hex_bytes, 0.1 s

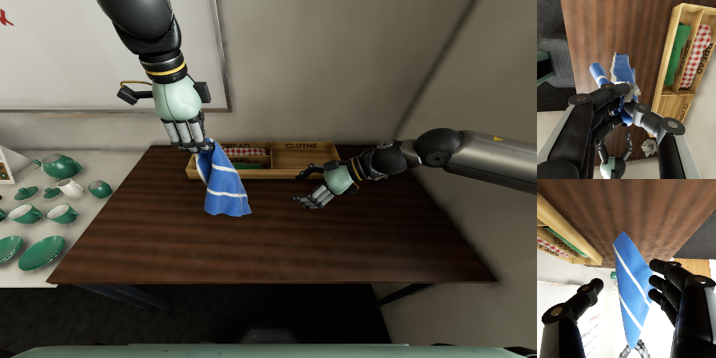R 96 402 349, -76 63 15, -7 15 -99, 60, tips 0 -40 145, 23 38 146, 0 38 147, -23 37 147. L -156 233 341, 1 98 17, 1 -17 98, 1, tips 0 5 142, 23 -4 144, 0 -13 147, -23 -5 144. Base. Head 0 46. Camera 616, 0 72 69, 100 0 0

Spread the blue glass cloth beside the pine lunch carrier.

80080080080080080086C800800800800800800800800800800800800800800800800800800FFF800800800800800800800800800800800800800800800800800
